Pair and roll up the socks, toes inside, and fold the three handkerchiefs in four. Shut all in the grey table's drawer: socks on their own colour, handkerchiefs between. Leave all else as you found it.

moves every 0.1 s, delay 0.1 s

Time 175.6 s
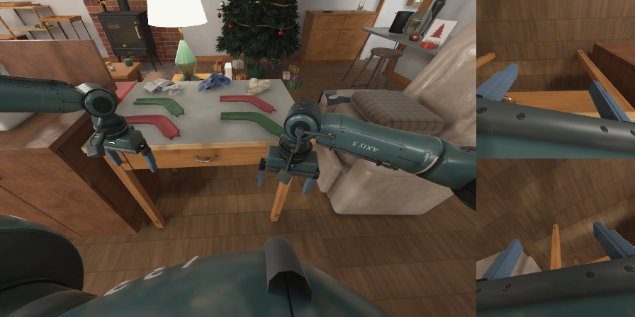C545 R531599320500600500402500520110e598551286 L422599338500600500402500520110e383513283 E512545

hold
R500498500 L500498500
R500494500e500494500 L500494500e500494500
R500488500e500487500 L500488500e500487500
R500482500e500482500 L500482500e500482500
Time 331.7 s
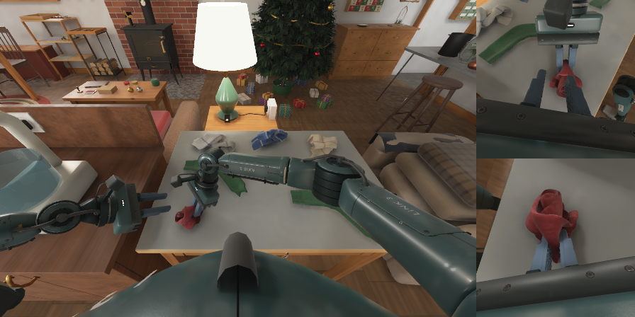C545 R464634320467591477442500582012e550571303 L450611316568556548544521413030e366546240 E500545

L496494514495494502500
L495494517494492503500e501501509
L494495519493490504500e502502512
L494495520492490504500
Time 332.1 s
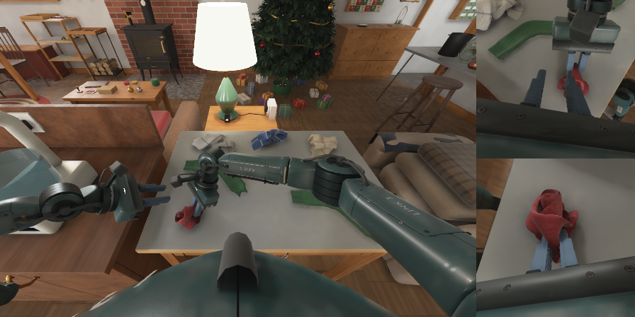C545 R464634320467591477442500582012e550571303 L448608321561562549551516416030e367546243 E500545

L494496521491489503500
L494496521491488504500
R500498500 L495495522491488504500
R500495500 L495496523490488504500
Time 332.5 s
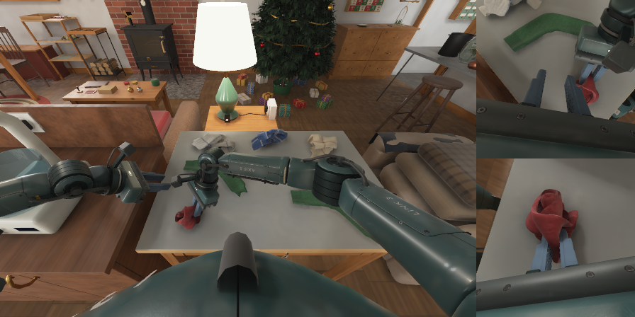C545 R464634320467591477442500582012e550571303 L445606330549571550564509424030e368549250 E500545

R500494500 L495497522490488504500
R500495500 L496497522491488504500
R498496499 L497498521491488504500
R496498498 L497499520491488504500
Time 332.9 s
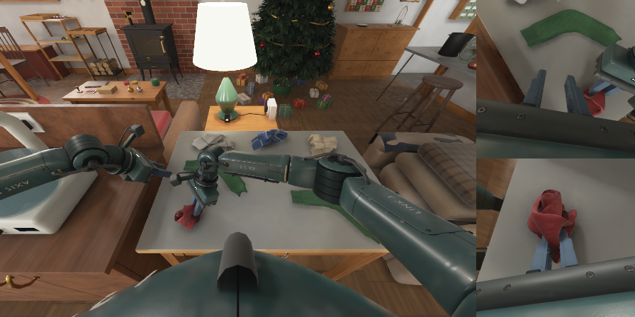C545 R464632319467591477442499582012e551570303 L443605340536581546576503435030e372553260 E500545

R492500497 L498499519492489503500
R489500495 L499499518493490503500
R486500493 L500501517494490502500
R485500493 L502503516494491502500e514501521
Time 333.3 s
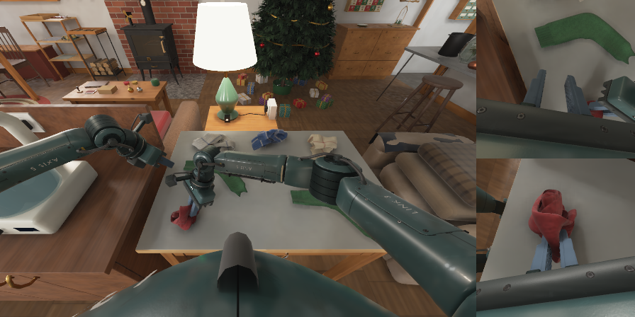C545 R461631318467591477442500582012e548569303 L442604349524588541586500449030e378555271 E500545

R483500492 L503506517493491502500e516499523
R482500492 L503508518493490502500e518502523
R483500492 L504511518494489502500
R484500492 L505513517494489502500
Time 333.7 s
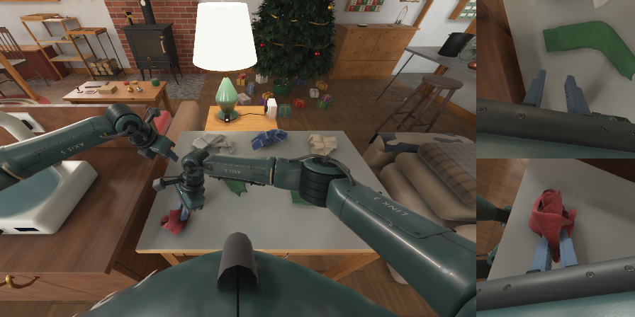C545 R454631315467591477442500582012e542569302 L443606356517592534592498462030e385556281 E500545

R485500493 L505515517493490502500
R487500494 L505516517493490502500
R491500496 L506516517494490502500
R495500498 L506515516495491502500
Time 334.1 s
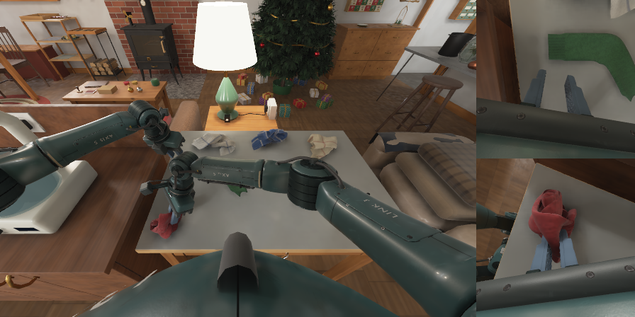C545 R447631311467591477442500582012e536569300 L445613364509596526597497478030e395558290 E500545

R497501499 L506515515495491502500
R499502499 L505515513495492502500
R500504500 L505513512495493501500
R501505500 L505511511496493501500
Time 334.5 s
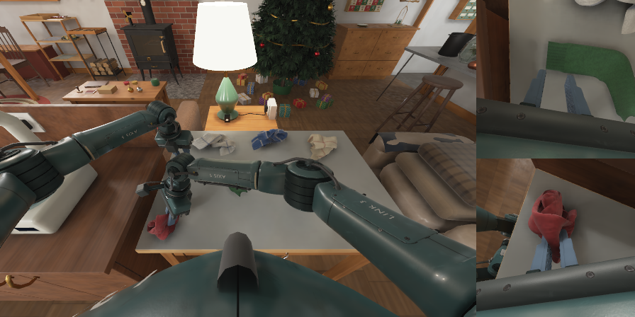C545 R446632311467591477442500582012e534569300 L448619371503598519600499491030e406560297 E500545

R500504500 L504509509497495501500
R500503500 L502507507498496501500
R500502500 L501504504
hold
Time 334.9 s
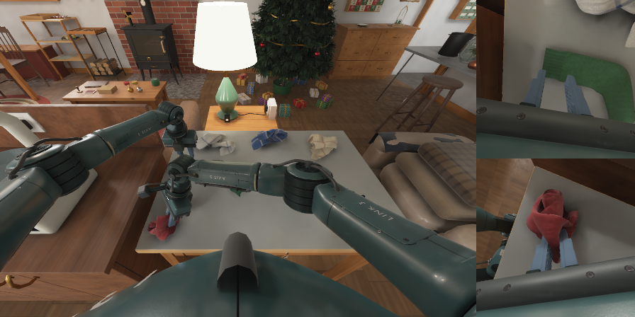C545 R446633311467591477443500582012e534570299 L449623375501599514600500499030e415561301 E500545

hold
hold
hold
R500500500500500500530
hold
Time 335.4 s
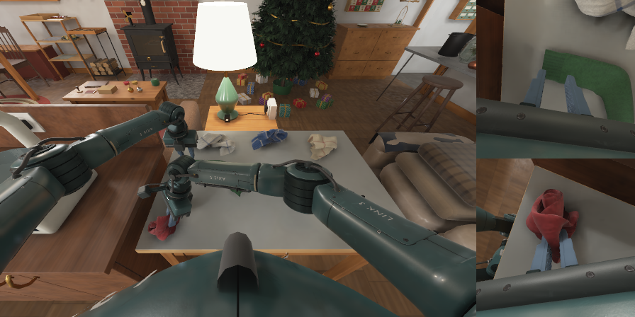C545 R446634311467591477442500582012e534570299 L450624375500599514600500500030e415561301 E500545

hold
hold
hold
hold
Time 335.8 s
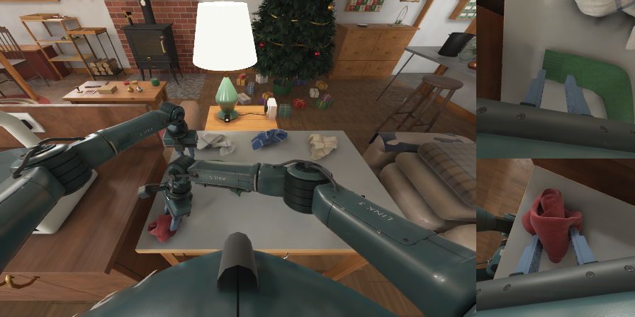C545 R446634311467591477443500582042e534570299 L450624375500599514600500500030e415561301 E500545

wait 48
R501499500
R502495501
R504489503
R506482505
R508477506
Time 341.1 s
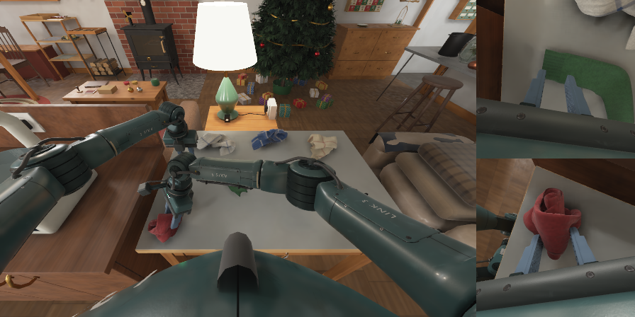C545 R447630312467591477443500582042e535569300 L450624375500599514600500500030e415561301 E500545

R509474507
R509475506
R507479505
R506485504
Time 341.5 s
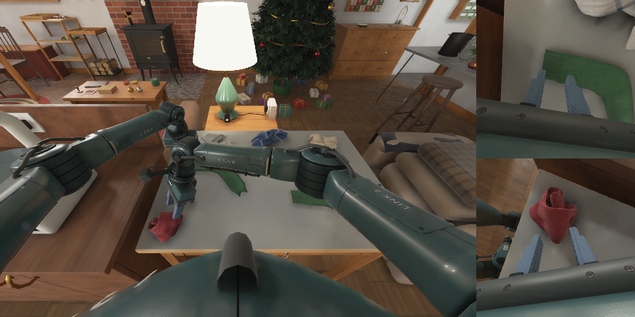C545 R451620314466591477443499582042e540564304 L450624375500599514600500500030e415561301 E500545

R503491502
hold
R500500500
hold
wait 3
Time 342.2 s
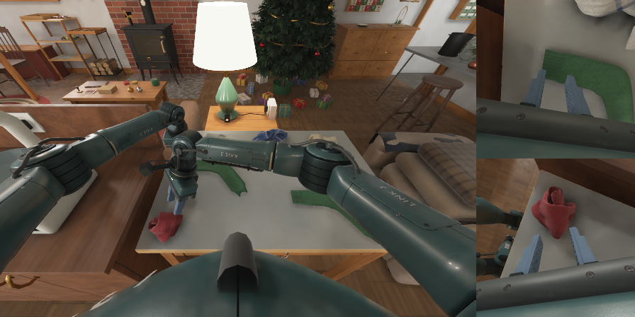C545 R452616315467591477442500582042e542562305 L450624375500599514600500500030e415561301 E500545

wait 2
R507501505500500498493
R514502510502500497500
R520503515503500496493
R523503516503500495500
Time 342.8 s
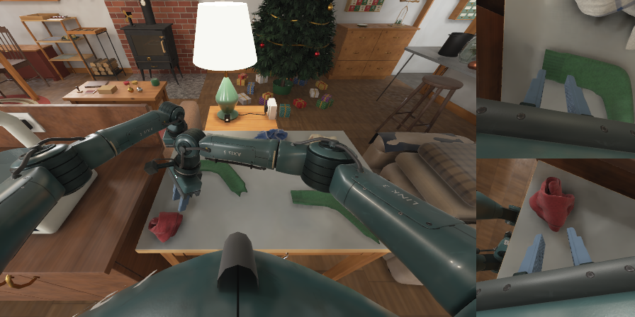C545 R457617319470593479442500582030e544561306 L450624375500599514600500500030e415561301 E500545

R526503518503501495500
R528504519504500494500
R530504521504500494500
R530504521504500494500
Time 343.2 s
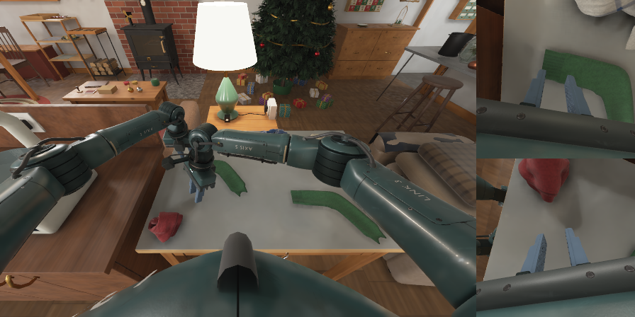C545 R467618326477596484443500582030e549559307 L450624375500599514600500500030e415561301 E500545

R531504522505500493500
R532504522505501493500
R531504522504501493500
R530504521504500493500
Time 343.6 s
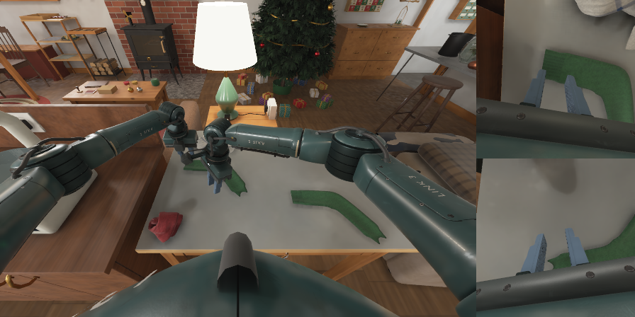C545 R481620336486599491444500583030e555557308 L450624375500599514600500500030e415561301 E500545

R528504520504500494500
R527503519504500495500
R524503517504500495500
R521503515503500495500
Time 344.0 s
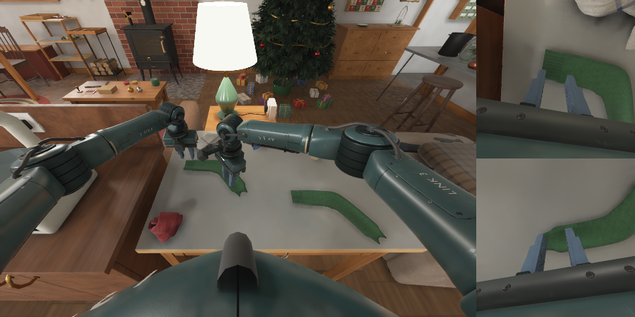C545 R494622345496600497444500583030e560554309 L449624375500599514600500500030e415561301 E500545

R517502511502500496500
R513501509502500497500
R507501505
hold
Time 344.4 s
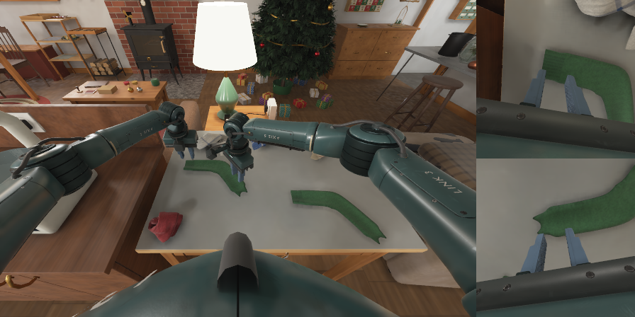C545 R500623349500600500444500583030e561554309 L449624375500599514600500500030e415561301 E500545

hold
R499505499 L500504500
R499510498 L501509500
R500514498 L501514501
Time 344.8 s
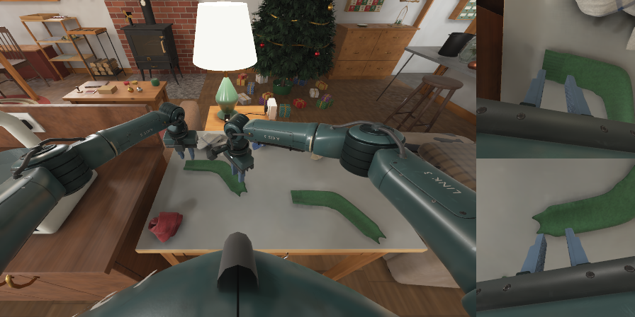C545 R500624349500600500444500583030e561554309 L450625375500599514600500500030e415561301 E500545

R500516498 L501516501
R499517498 L501516501
R499516498 L501515501
R500514498 L501513501
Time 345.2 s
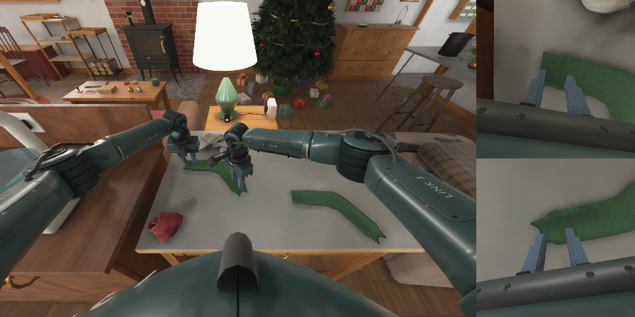C545 R500631348500600500444500583030e560558308 L450632376500599514600500500030e418564301 E500545

R500511499 L501511500
R500508499 L500508500
R500506499 L499506500
R500505500 L500505500
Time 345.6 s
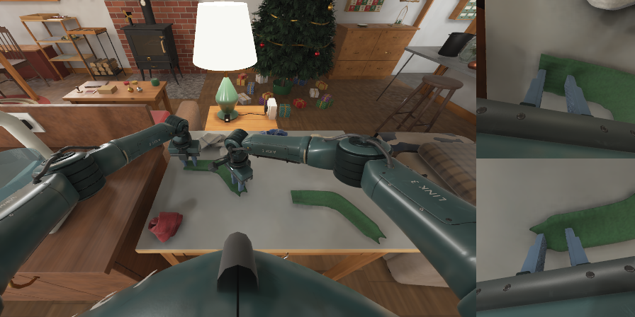C545 R500635347500600500444500583030e560560307 L450636376500599514600500500030e420566301 E500545

R500504500 L500504500
R500503500 L500503500
R500502500 L500502500
L500502500
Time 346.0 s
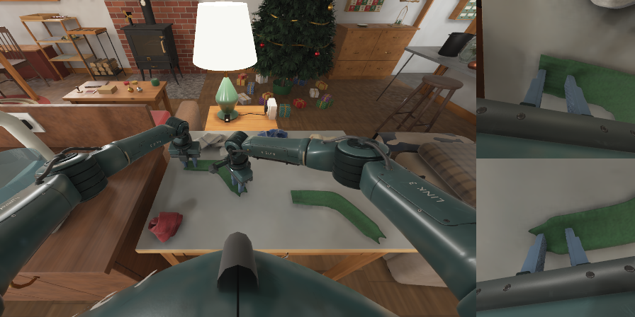C545 R500637348500600500444500583030e559561307 L450637376500599514600500500030e421566301 E500545

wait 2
R500501500500500500493 L500502500500500500493
hold
R500501500500500500493
L500502500500500500493
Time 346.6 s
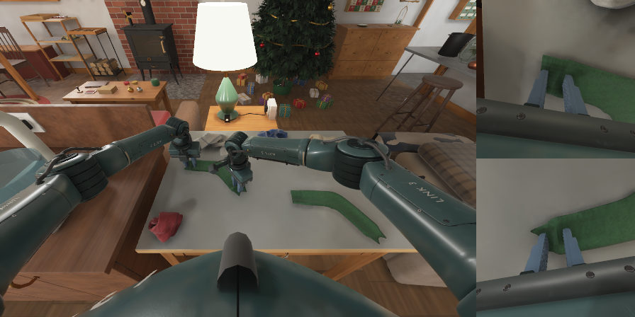C545 R500637348500600500444500583020e559561307 L450637376500599514600500500024e421566301 E500545

R500501500500500500493
L500502500500500500493
R500501501500500500496
L500502500499500500497
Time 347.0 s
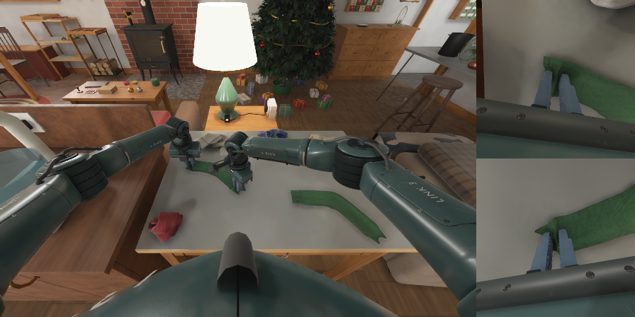C545 R500637348500600500444500583012e559561307 L450637376500599514600500500010e421566301 E500545

R500501500499500500497
L500502500500500500497
hold
hold
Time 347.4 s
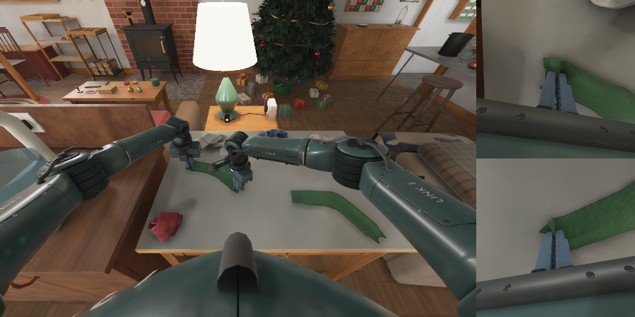C545 R499637348500600500444500583003e559561307 L450637376500599514600500500004e421566301 E500545

hold
R500501500500500500504
L500502500500500500504
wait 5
R501491500 L501493499
R501482500 L503483498
R501473501 L505474499
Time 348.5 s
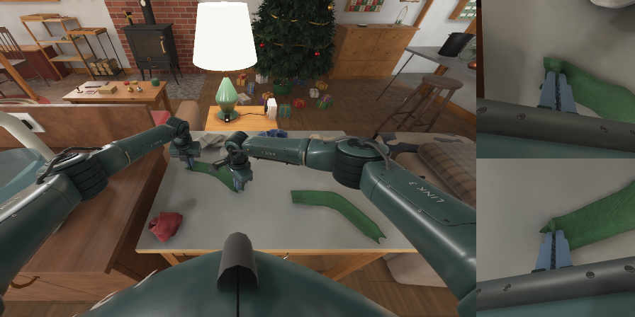C545 R500636347500600500444500583003e560561307 L451637376500599514600500500004e420566301 E500545

R501470500 L506470498
R501468501 L507469498
R501470501 L508471497
R502475501 L509476496
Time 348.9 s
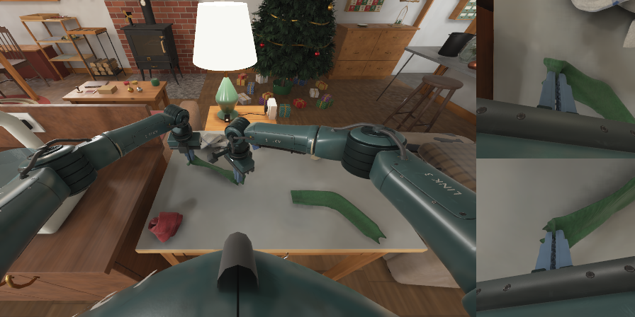C545 R500623348500600500444500583003e563554309 L453624375500599514600500500004e417561302 E500545

R503482500 L511482496
R507488497 L514488494
R511492494500501500500 L519492491499500500500
R520495489 L525495487498500500500
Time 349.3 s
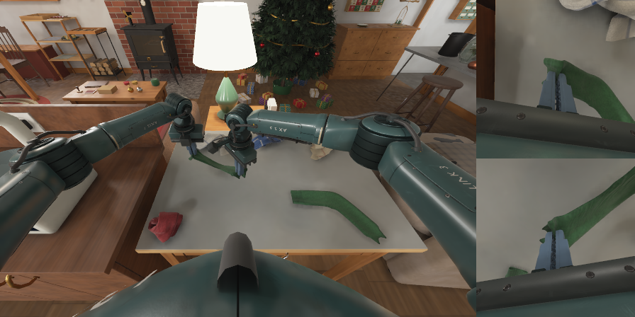C545 R503614347500600500444500583003e568549309 L459616372500599514600500500004e417558303 E500545

R527496484 L530495483497500500500
R534496480 L535496481497501500500
R538496476 L539496478497501499500
R541496474499501500500 L540496476496500500500
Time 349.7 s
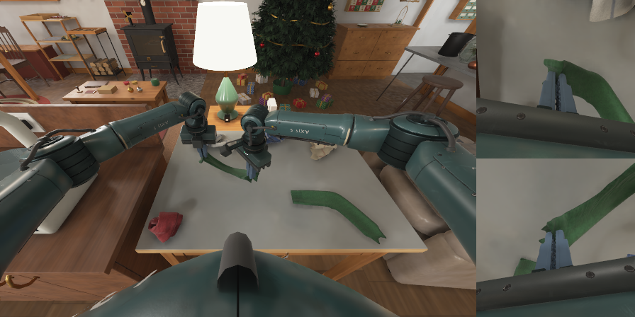C545 R513613341500600500444499583003e579548307 L470614366500599510600500499004e420558304 E500545

R542497473 L540497476496501500500
R543498473 L541497477496501500500
R542498474 L539498478496500500500
R538498476499501499500 L535498479497500500500
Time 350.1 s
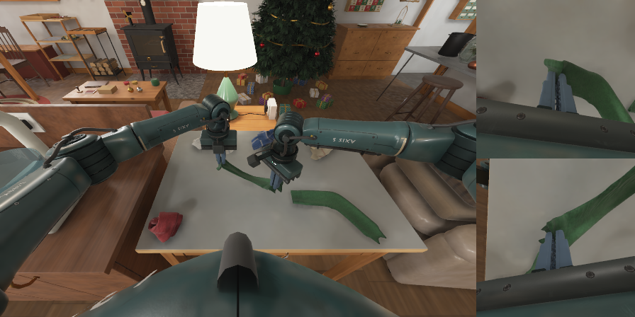C545 R531611329500600500445499584003e599547298 L488612355500600505600500498004e429559306 E500545

R533498479 L531498481497501499500
R527498483 L525498485
R520499488 L519499489498500500500
R511500493500500500500 L510500494
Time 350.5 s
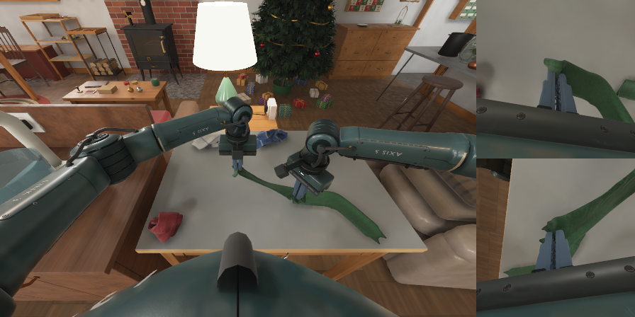C545 R546610320500600500446500584003e612545287 L501611347501600501600499498004e437559307 E500545

hold
L500500501
hold
hold
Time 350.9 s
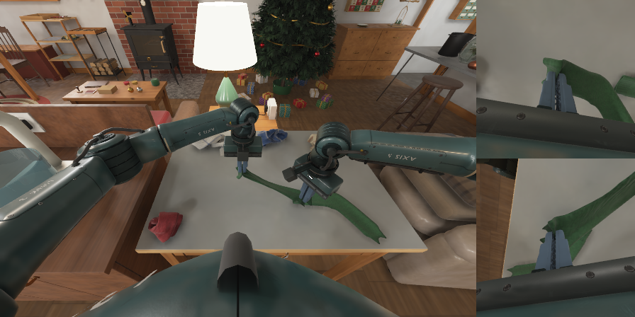C545 R549610318500600500446500584003e615545285 L504611346500600500600500498004e440559307 E500545

hold
hold
B500498500
B500494500
B500488500
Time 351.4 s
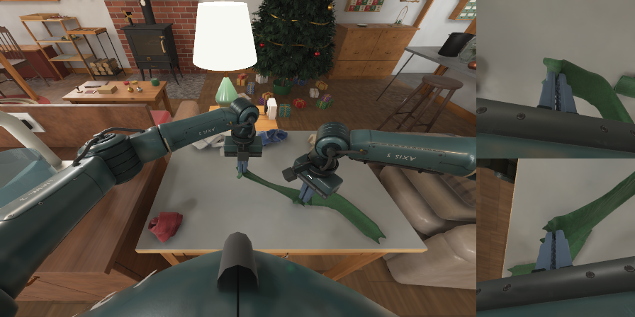C545 R549610318500600500446500584003e615545285 L504611346500600500600500498004e440559307 E500545

B500483500
B500479500
B500476500
B500473500
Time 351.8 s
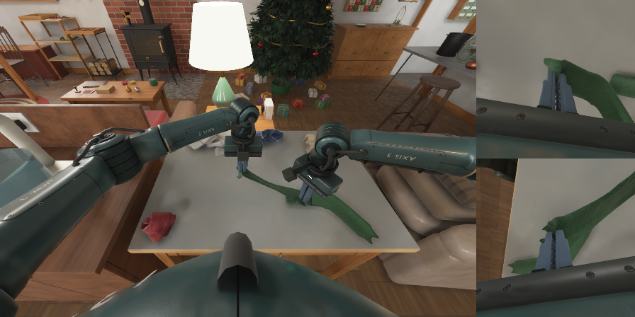C545 R549610318500600500446500584003e615545285 L504611346500600500600500498004e440559307 E500545

B500469499
B500466499
B500465500
B500464500
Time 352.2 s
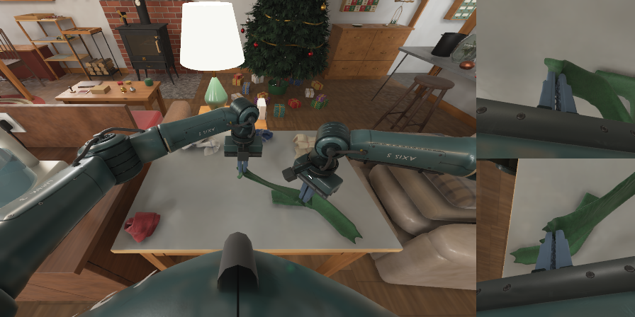C545 R549610318500600500446500584003e615545285 L504611346500600500600500498004e440559307 E500545

B499463500
B499463500
B500464500
B500465499
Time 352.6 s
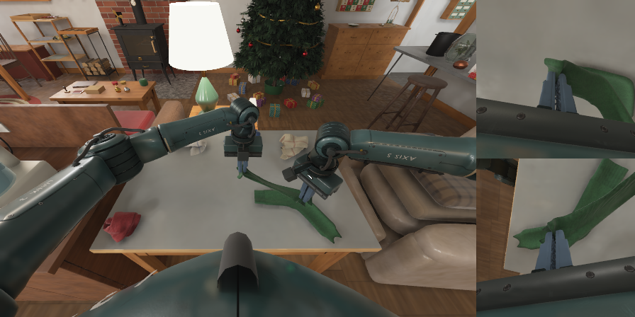C545 R549610318500600500446500584003e615545285 L504611346500600500600500498004e440559307 E500545

B500467499
B500470500
B500473500
L499500500 B500476500
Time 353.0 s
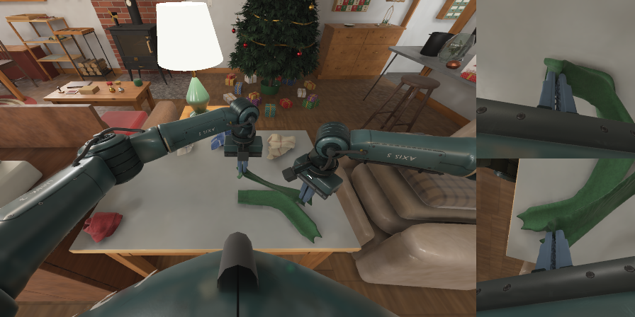C545 R549610319500600500446500584003e615545285 L504611346500600500600500498004e440559307 E500545

B500480500
B500485500
B500490500
B500494500
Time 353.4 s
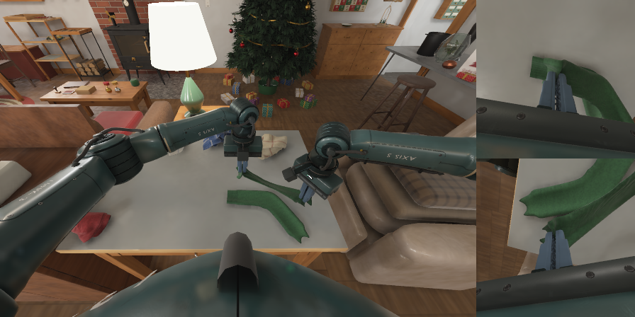C545 R549610318500600500446500584003e615545285 L504611346500600500600500498004e439559307 E500545

hold
hold
hold
R500506501 L500506500
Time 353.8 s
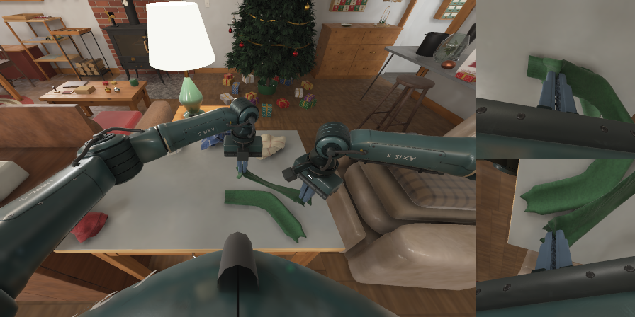C545 R549610318500600500446500584003e615545285 L504611346500600500600500498004e440559307 E500545

R500513501 L500512500
R500517501 L499517500
R499517500 L498518500
R497516497 L496516496
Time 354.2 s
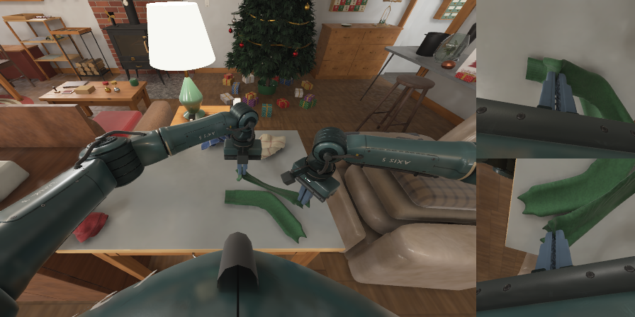C545 R549615319500600500446500584003e614547285 L504616346500600500600500498004e440561306 E500545

R495515493 L495514493
R493514489 L493514490
R492513487 L493514488
R493514488 L493514488
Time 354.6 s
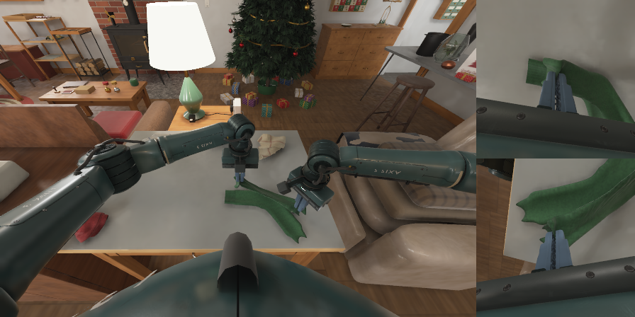C545 R547622316500600500446500584003e613550286 L502622343500600500600500498004e437565305 E500545

R494515490 L494515490
R495515491 L495515492
R495514493 L495514493
R496512495 L497512495
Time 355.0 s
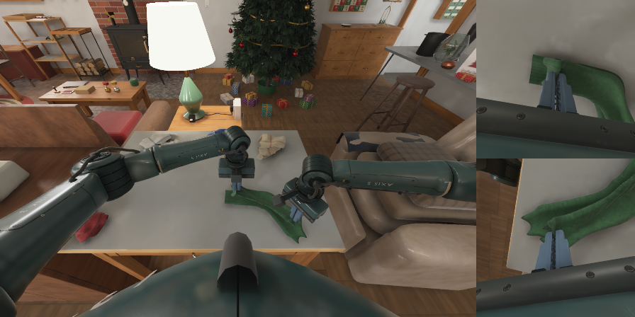C545 R544628312500600500446500584003e612554286 L499629339500600500600500498004e433568303 E500545

R498510497 L498510496
R499510497 L498509497
R499510498 L498509498
R499508499 L499508499
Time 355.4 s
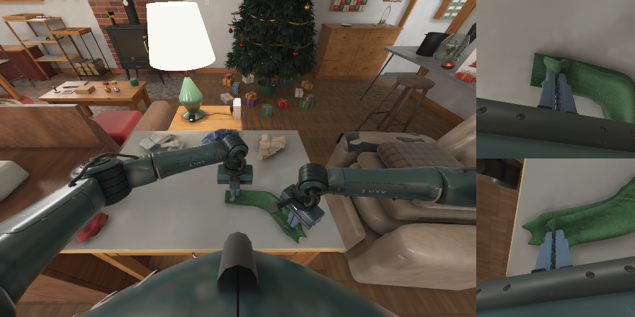C545 R543633310500600500446500584003e611557286 L498634337500600499600500498004e432570302 E500545

R499507499 L499507499
R500506499 L499505499
R500505499 L499504499
hold
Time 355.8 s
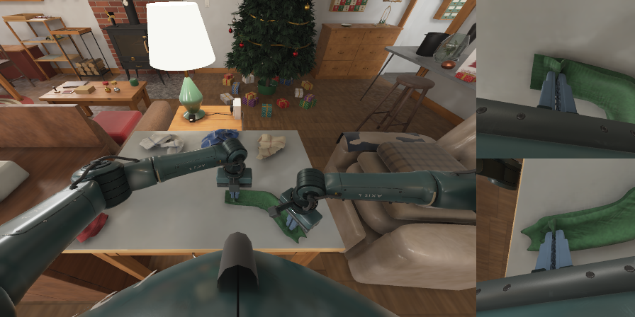C545 R543636309500600500446500584003e610559286 L498637336501600500600499498004e432572301 E500545

hold
L500501500
hold
R500500499500500500528 L500501500500500500527
R501500498 L498501500
